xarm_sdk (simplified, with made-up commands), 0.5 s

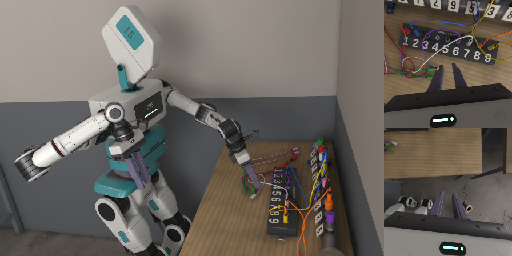R 335 -361 1048, 25 0 -97, 0 -100 0, 27. L 614 -29 903, 31 19 -93, 53 -85 1, 27. Base. Camera 1005 -1170 1659, -46 80 -39, 89 45 -11
right.set_servo_cartesian([335.4, -361.0, 1048.5, -180.0, -14.2, 0.0])
right.set_gripper_position(176)
left.set_servo_cartesian([614.0, -29.2, 903.3, 179.5, -21.4, 32.1])
left.set_gripper_position(181)
base.move(0.0, 0.0, 0.0)

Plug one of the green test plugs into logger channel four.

right.set_servo_cartesian([335.5, -360.7, 1048.6, -179.9, -14.2, 0.0])
left.set_servo_cartesian([562.6, 9.9, 914.5, 179.4, 3.0, 59.5])
base.move(0.1, 0.1, 0.0)
